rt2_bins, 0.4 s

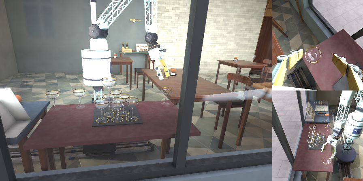R 574 -475 1017, 31 -29 -90, -66 -75 2, 130. Base. Camera 90 -1791 1340, 17 93 -31, 98 -17 3

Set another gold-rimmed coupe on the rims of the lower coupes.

0 141 134 92 128 128 131 67 128 128 128
